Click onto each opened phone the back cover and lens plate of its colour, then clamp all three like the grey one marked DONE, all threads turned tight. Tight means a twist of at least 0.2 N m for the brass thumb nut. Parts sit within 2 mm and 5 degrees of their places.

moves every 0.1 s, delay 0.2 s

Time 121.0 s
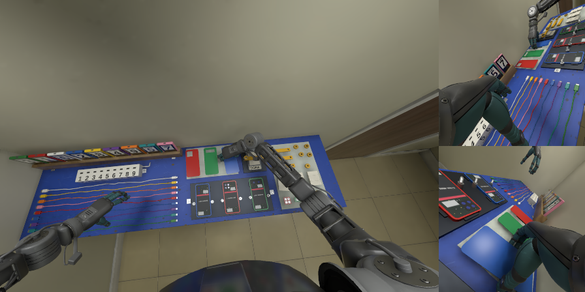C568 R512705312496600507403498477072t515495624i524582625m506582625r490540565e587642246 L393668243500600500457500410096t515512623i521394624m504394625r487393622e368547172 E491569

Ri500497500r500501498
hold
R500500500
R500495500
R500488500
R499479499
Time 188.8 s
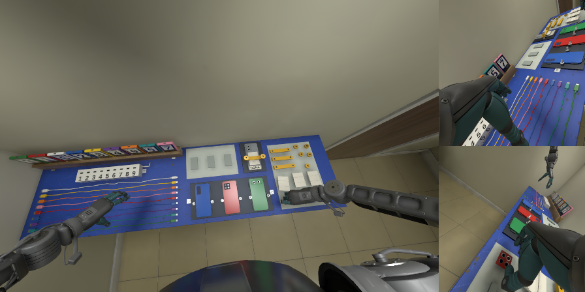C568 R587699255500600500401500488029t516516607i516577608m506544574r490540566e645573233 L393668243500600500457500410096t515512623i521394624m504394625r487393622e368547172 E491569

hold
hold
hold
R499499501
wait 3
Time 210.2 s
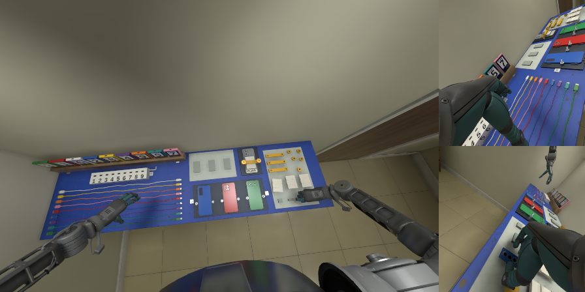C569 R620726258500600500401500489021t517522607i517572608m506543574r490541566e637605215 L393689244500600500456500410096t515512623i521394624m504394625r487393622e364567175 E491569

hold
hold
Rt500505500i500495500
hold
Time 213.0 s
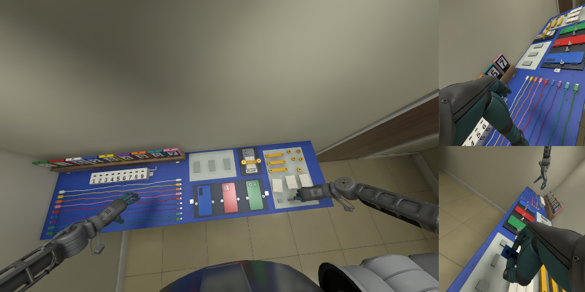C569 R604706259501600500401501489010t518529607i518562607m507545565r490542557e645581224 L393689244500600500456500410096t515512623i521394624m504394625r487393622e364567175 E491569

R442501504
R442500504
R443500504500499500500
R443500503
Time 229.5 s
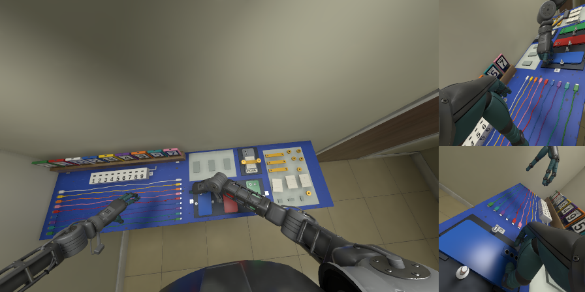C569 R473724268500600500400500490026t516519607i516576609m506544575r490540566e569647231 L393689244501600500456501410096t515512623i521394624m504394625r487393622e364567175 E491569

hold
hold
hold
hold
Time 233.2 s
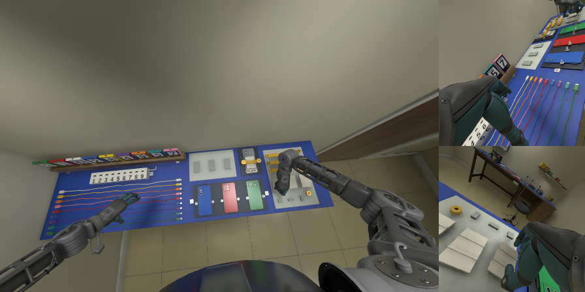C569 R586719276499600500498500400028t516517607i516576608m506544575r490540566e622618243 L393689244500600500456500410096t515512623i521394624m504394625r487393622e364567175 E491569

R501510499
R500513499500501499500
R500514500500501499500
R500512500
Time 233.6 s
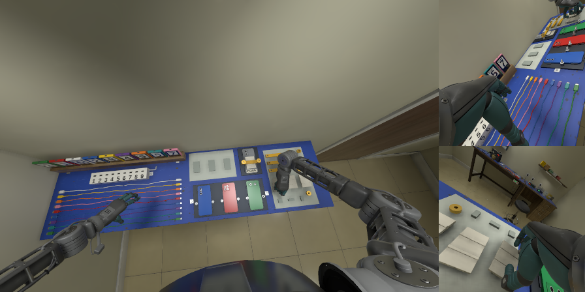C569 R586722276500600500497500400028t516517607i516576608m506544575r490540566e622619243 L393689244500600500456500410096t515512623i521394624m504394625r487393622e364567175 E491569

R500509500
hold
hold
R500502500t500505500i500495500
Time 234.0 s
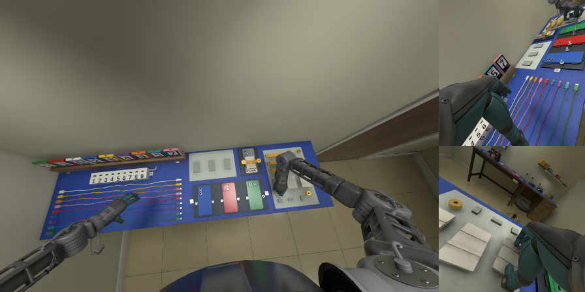C569 R586726276501600500496500400028t516518606i516576607m506544575r490540566e619622243 L393689244500600500456500410096t515512623i521394624m504394625r487393622e364567175 E491569

hold
hold
Ri501496501
Ri501496501
Rt500498500i500496501
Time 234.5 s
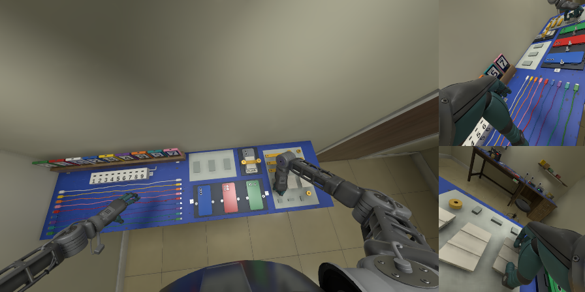C569 R586726276501600500496500400022t516522606i517572607m506544575r490540566e619622243 L393689244500600500456500410096t515512623i521394624m504394625r487393622e364567175 E491569

Rt500496500i500496500 L500500500
Rt500498500i499500500
Rt500503500i500499500m500500499
Rt500505500i500498500m500500497r500500497
hold
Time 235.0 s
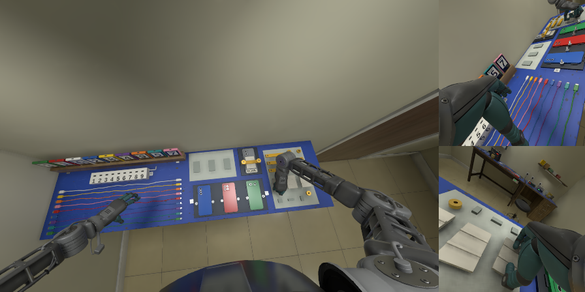C569 R586726275501600500496500400021t516520606i517568607m506544575r490540566e619622243 L393689244500600500456500410096t515512623i521394624m504394625r487393622e364567175 E491569

Rt501504500i501496500m500500497r500500497
Rt501504499i501495499m500500497r500500497
Rt501505499m500500497
Ri501494498m500500497r500500497
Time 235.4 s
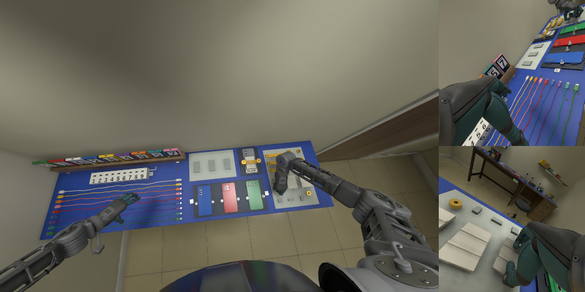C569 R586726276501600500496500400018t516523606i517568607m506544572r490540563e619622243 L393689244500600500456500410096t515512623i521394624m504394625r487393622e364567175 E491569

R500499500
R500493500m500500497r500501497
R499484500
R498476500t500505498m500500497r500501498
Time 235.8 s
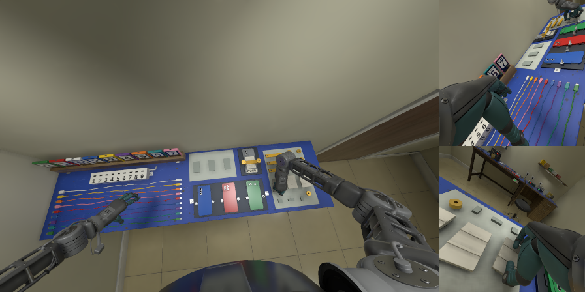C569 R586726276501600501496501400018t517524607i518568607m506544568r490540560e619622243 L393689244500600500456500410096t515512623i521394624m504394625r487393622e364567175 E491569

R495470498
R491463497m500501497r500501499
R480465496500499500500
R467477493
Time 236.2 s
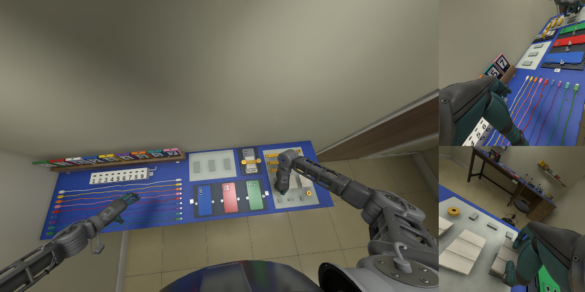C569 R585717275501600501496501400017t517524607i518568607m506544565r490541557e624617242 L393689244501600500456500410096t515512623i521394624m504394625r487393622e364567175 E491569

R455491490499498500500r500501499
R449498488499498500500
R447499489500498500500
R447500488500498501500
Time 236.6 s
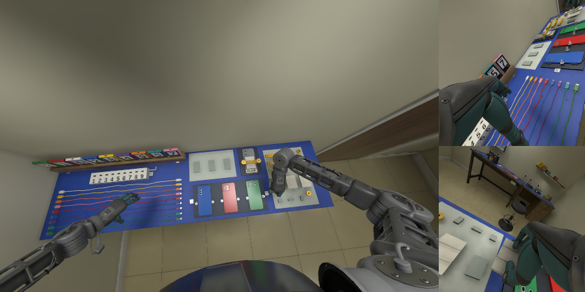C569 R572706272501600501498501400018t517524607i518568607m506545563r490542556e624617243 L393689244500600500456500410096t515512623i521394624m504394625r487393622e364567175 E491569

R447500488500497501500
R448501488
R448500489500498500500
R448500488500498500500
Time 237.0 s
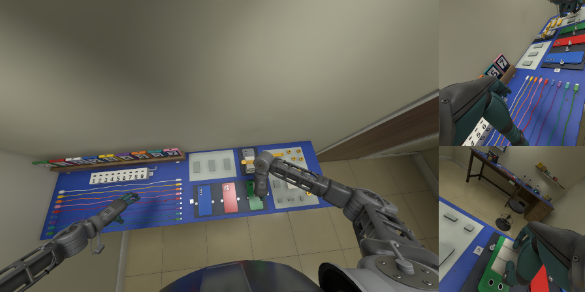C569 R550706267500600501502501400018t517524607i518568607m506545563r490543556e613626246 L393689244500600500456500410096t515512623i521394624m504394625r487393622e364567175 E491569

R447500488500498500500
R447501488500498500500
R448500489500497500500
R448500488
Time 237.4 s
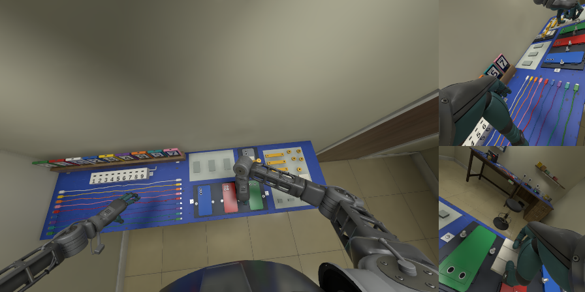C569 R528707262501600501504501400018t517524607i518568607m506545563r490543556e598634249 L393689244500600500456500410096t515512623i521394624m504394625r487393622e364567175 E491569

R448500488500498500500
R447500488500498500500
R448500489500498501500
R450501489500498501500
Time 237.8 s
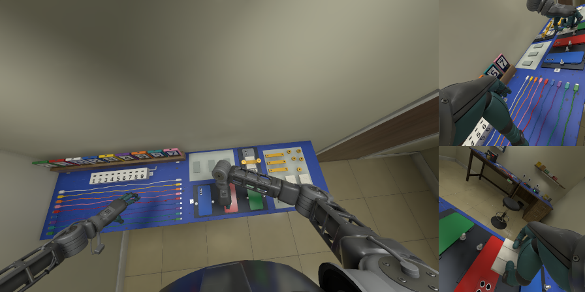C569 R506707258501600500508500400018t517524607i518568607m506545563r490543556e579640251 L393689244500600500456500410096t515512623i521394624m504394625r487393622e364567175 E491569

R457509490500498500500
R466521492
R479526495
R490523498501499501500
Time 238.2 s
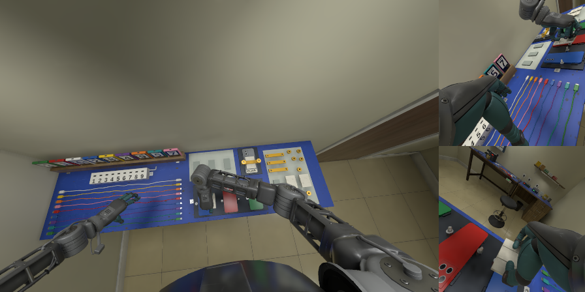C569 R485709253501600500511500401018t517524607i518568607m506545563r490543556e559641252 L393689244500600500456500410096t515512623i521394624m504394625r487393622e364567175 E491569

R497515500
R499506500
R500501500
hold
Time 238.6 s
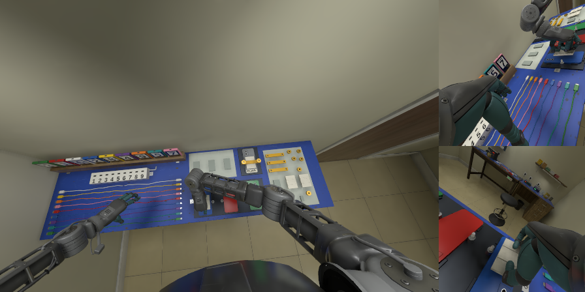C569 R479718252501600500512500401018t517524607i518568607m506545563r490543556e550640250 L393689244500600500456500410096t515512623i521394624m504394625r487393622e364567175 E491569

hold
R499501500500501497500
R498502499500501493500e486495504
R496504499501500490500e476490508
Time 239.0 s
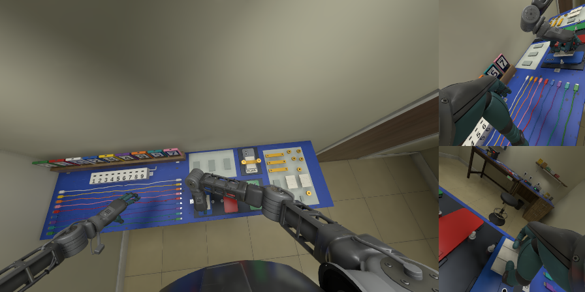C569 R479718252501600501512500401018t517524607i518568607m506545563r490543556e550640250 L393689244500600500456500410096t515512623i521394624m504394625r487393622e364567175 E491569

R496506500501500488500e470487508
R497508500501500490500e471488505
R499510500501500493500e478492501
R502511500500500496500e486495500
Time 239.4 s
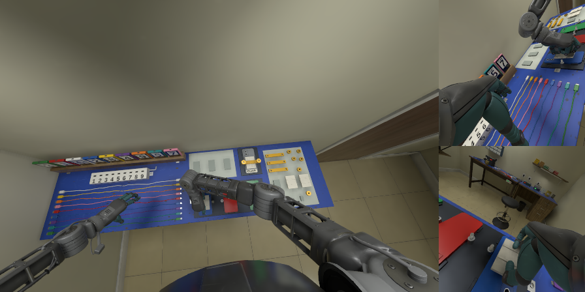C569 R478720251516599501511499401018t517524607i518568607m506545563r490543556e541636252 L393689245500600500456500410096t515512623i521394624m504394625r487393622e364567175 E491569

R503510501t499504498i500495499e493497501
R502506501t500501500i500498500e498498501
Rt500499500i500501500
Rt500496500i500503499
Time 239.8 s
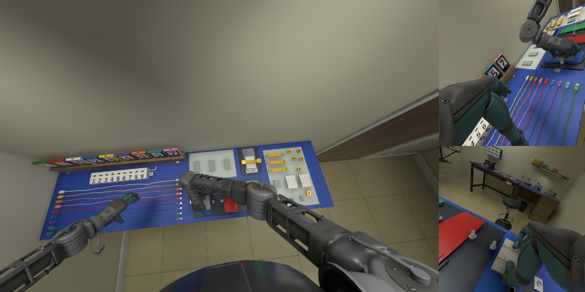C569 R479724251521598501511499401018t517524607i517568608m506545563r490543556e535634253 L393689245500600500456500410096t515512623i521394624m504394625r487393622e364567175 E491569

Rt500494501i500505499
Rt499493501i499506500m500499505r500498504
Rt498494500m500499506r500499505
Rm500500507r500499505
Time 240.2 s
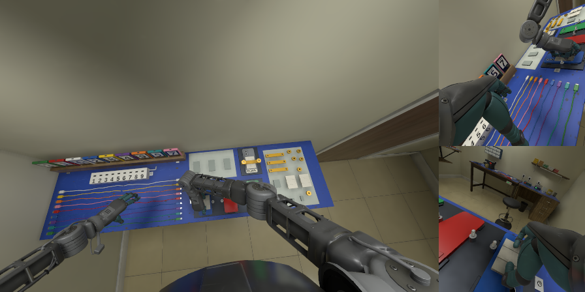C569 R479724251520598502511499401023t517521607i517572607m506545563r490543556e535633253 L393689244500600500456500410096t515512623i521394624m504394625r487393622e364567175 E491569

R500500500m500500506r500499506
R500496500m500500505r500499505
R500492500r500499504
R500487500t501501500m500500502e510499508
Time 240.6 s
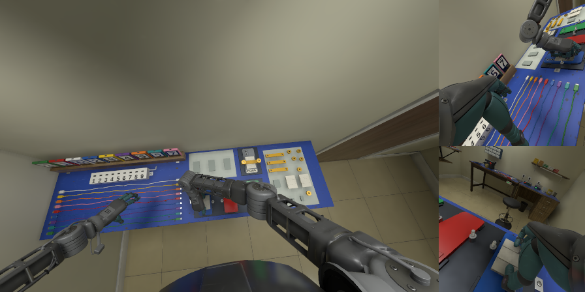C569 R479724251520598502511499401028t516517607i517575607m506544571r490541563e535633253 L393689244500600500456500410096t515512623i521394624m504394625r487393622e364567175 E491569

R500484500t501502500e511497512
R500485501e510497511
R501488500e507498506
R500493499
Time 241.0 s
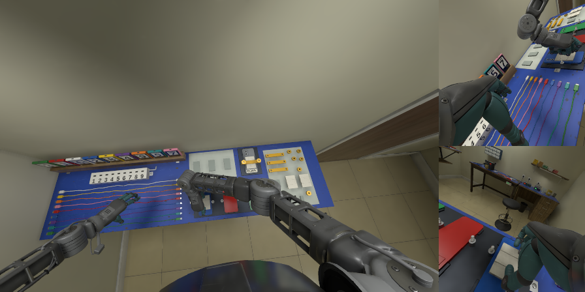C569 R479718251520598502511499401027t516517607i517575607m506544574r490540566e538633256 L393689245500600500456500410096t515512623i521394624m504394625r487393622e364567175 E491569

hold
hold
R500500500
R501498500
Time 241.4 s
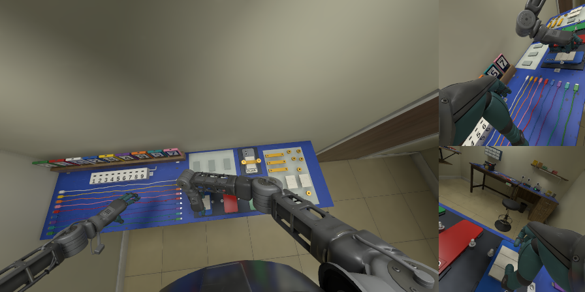C569 R479716251521598502511499401027t516518607i517575607m506544574r490540566e540633258 L393689244500600500456500410096t515512623i521394624m504394625r487393622e364567175 E491569

R502491501
R506484502i500501500
R517478504500500501500
R530477506
R543485509500500502500
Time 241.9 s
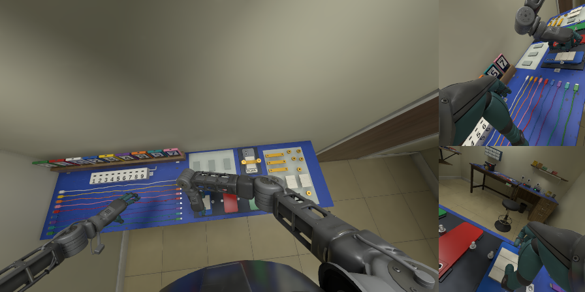C569 R480713252520598502511499401027t516518607i517575607m506544574r490540566e543633259 L393689244500600500456500410096t515512623i521394624m504394625r487393622e364567175 E491569

R550495511499500502500
R555500512499500502500
R555500512499500502500
R555500512499500502500
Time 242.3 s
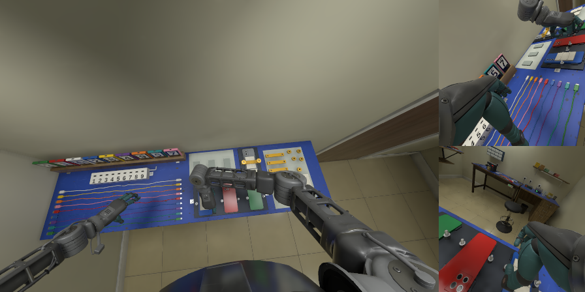C569 R496706255517598502511500401027t516518607i517576607m506544574r490540566e563634263 L393689244501600500456500410096t515512623i521394624m504394625r487393622e364567175 E491569

R555501512500500502500
R555501512500500502500
R555500512499500502500
R555500513499500502500
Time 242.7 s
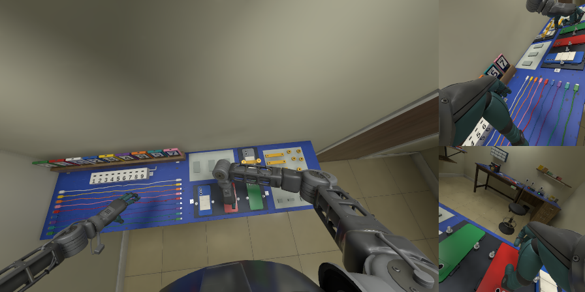C569 R519706260514599501511500401027t516518607i517576607m506544574r490540566e586630263 L393689244501600500456500410096t515512623i521394624m504394625r487393622e364567175 E491569

R555500513500500503500
R555500512
R555500512500500502500e537476492
R555501512499500502500
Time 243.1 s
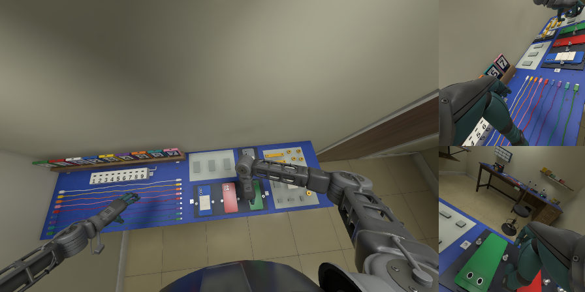C569 R542706265510599501512500401027t516518607i517576607m506544574r490540566e605623260 L393689244501600500456500410096t515512623i521394624m504394625r487393622e364567175 E491569

R556500512500500503500
R555500512500500503500
R555500512500500502500
R555500513500500502500
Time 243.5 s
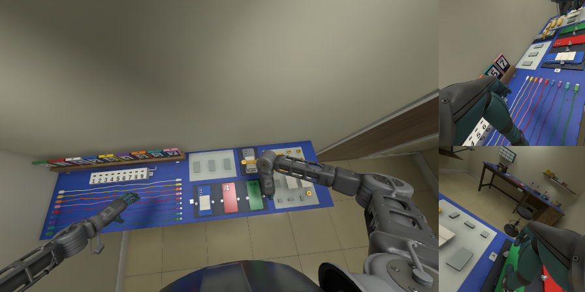C569 R565706271506600501512500401027t516518607i517576607m506544574r490540566e620613256 L393689245501600500456501410096t515512623i521394624m504394625r487393622e364567175 E491569

R555500512500500502500
R554501512500500502500
R550505512500500502500
R540517509500500502500
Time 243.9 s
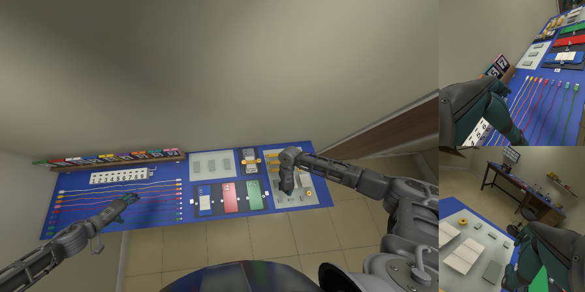C569 R589706276503600501512500401027t516518607i517576607m506544574r490540566e629604251 L393689244501600500456500410096t515512623i521394624m504394625r487393622e364567175 E491569

R528528505
R515529503
R506522502
R502511501
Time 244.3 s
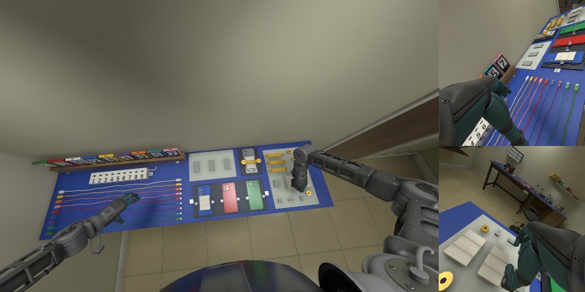C569 R606712279500600500511500401027t516518607i517576607m506544574r490540566e630603249 L393689244500600500456500410096t515512623i521394624m504394625r487393622e364567175 E491569

hold
R500500500
hold
hold
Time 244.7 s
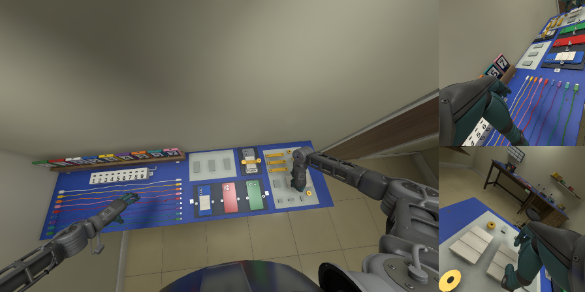C569 R608718280500600500512500401027t516518607i517576607m506544574r490540566e628607250 L393689244500600500456500410096t515512623i521394624m504394625r487393622e364567175 E491569

hold
R499505500
R498511501500501500500
R498515501
R499515501500501500500
R500513500
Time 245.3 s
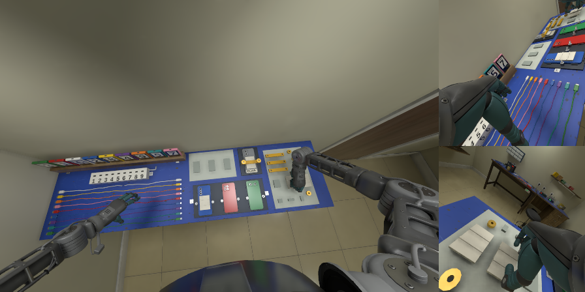C569 R607720280500600500511500401027t516518607i517576607m506544574r490540566e627608250 L393689244500600500456500410096t515512623i521394624m504394625r487393622e364567175 E491569

R500510500
R500505500
Rt500499500
Rt501505500i500496501
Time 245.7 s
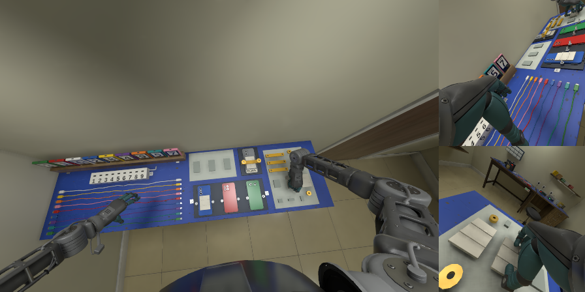C569 R607726280500600500510500401027t516518606i517576607m506544574r490540566e623612251 L393689244500600500456500410096t515512623i521394624m504394625r487393622e364567175 E491569

hold
Rt501504500i500496501
Rt500502500i500496501
Ri500496501
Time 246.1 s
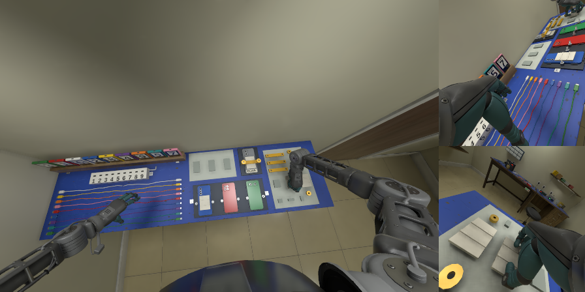C569 R607726280500600500510500401022t517522606i517573607m506544574r490540566e623612251 L393689244500600500456500410096t515512623i521394624m504394625r487393622e364567175 E491569

Ri500496501
Rt500496500i501496500
Ri501496500
Ri501496501
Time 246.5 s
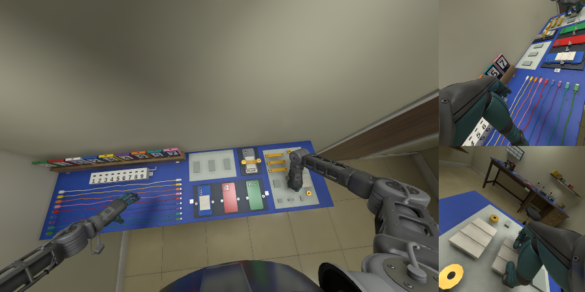C569 R607726280501600500510500401019t517523606i517569607m506544574r490540566e623612251 L393689245500600500456500410096t515512623i521394624m504394625r487393622e364567175 E491569

Rt500501501i500500501
Rt500505500i499499500m500500499r500500499
Rm500500497r500500497
Rt500505499i500497499
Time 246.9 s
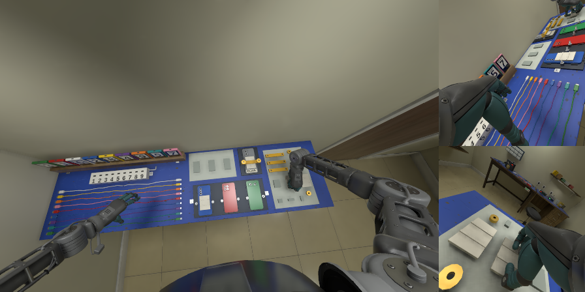C569 R607726280500600500510500401020t517520606i518566607m506544574r490540566e623612251 L393689244500600500456500410096t515512623i521394624m504394625r487393622e364567175 E491569

Rt501504499m500500497r500500497
Ri501495499m500500497r500500497
hold
Rt501504498i501494498m500500497r500500497
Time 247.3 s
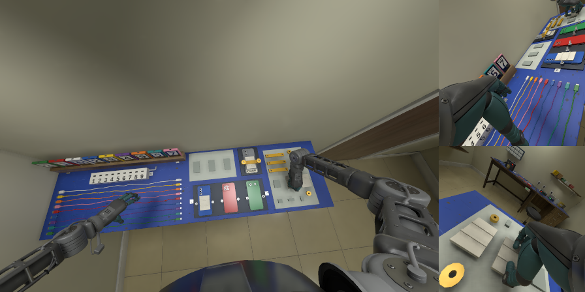C569 R607726281500600500510500401018t516523607i517568607m506544570r490540562e623612251 L393689245500600500456500410096t515512623i521394624m504394625r487393622e364567175 E491569

R500501499e499498503
R499496499t500504498m500500497r500501497
R499489499
R499478499m500500497r500501498
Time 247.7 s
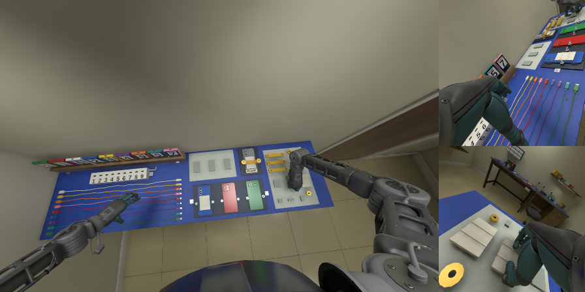C569 R607726280500600500510500401018t517523607i518568607m506544567r490540559e623612252 L393689244500600500456500410096t515512623i521394624m504394625r487393622e364567175 E491569

R497469499
R490463498m500501498r500501499
R481462495
R467473492
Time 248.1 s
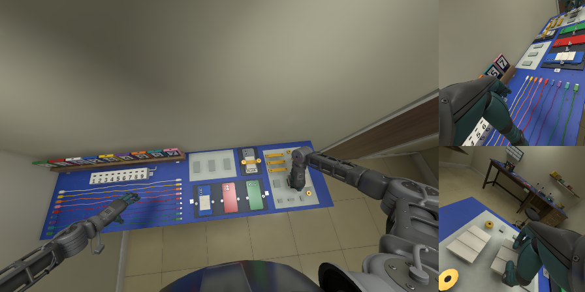C569 R606716280501600501510501401017t517524607i517568608m506544564r490542557e628606250 L393689244501600500456500410096t515512623i521394624m504394625r487393622e364567175 E491569

R455488488
R447498485499500501500
R445500484
R445500485
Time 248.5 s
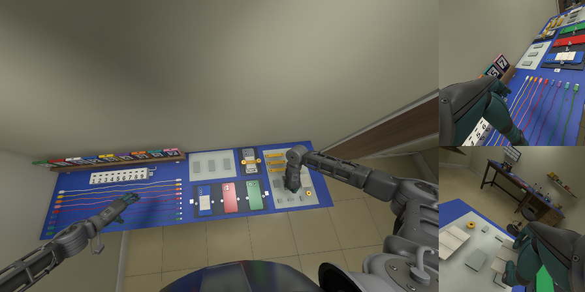C569 R591706276500600501510501401018t517524607i517568608m506545563r490542556e630602249 L393689244500600500456500410096t515512623i521394624m504394625r487393622e364567175 E491569

R444500485e481518512
R444500485500499500500
R445500485
R445500485
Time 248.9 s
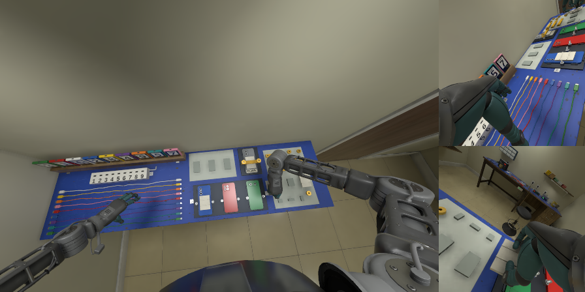C569 R567706269500600500511500401018t517524607i517568608m506545563r490542556e624610253 L393689244500600500456500410096t515512623i521394624m504394625r487393622e364567175 E491569

R445500484
R445499485
R445500485
R446500486
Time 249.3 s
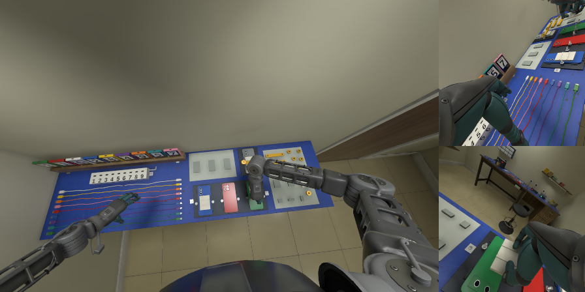C569 R544706263500600500511500401018t517524607i517568608m506545563r490542556e612619257 L393689244500600500456500410096t515512623i521394624m504394625r487393622e364567175 E491569

R448502486
R457513488t498503498i501493497m500500499r500501499
R468525491
R481526495
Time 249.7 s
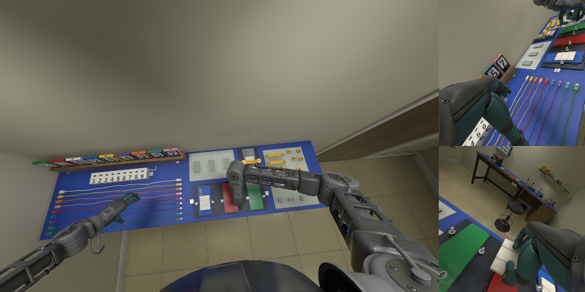C569 R521707257500600500511500401018t517524607i517568608m506545563r490542556e597628260 L393689244500600500456500410096t515512623i521394624m504394625r487393622e364567175 E491569

R491521498
R499512499
hold
hold
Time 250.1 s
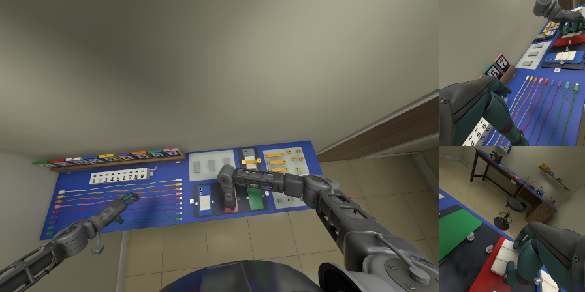C569 R514717255500600500511500401018t516524607i517568608m506545562r490543555e586633259 L393689244500600500456500410096t515512623i521394624m504394625r487393622e364567175 E491569

hold
R499500501500500498500
R498501501500500495500
R496503500501500491500
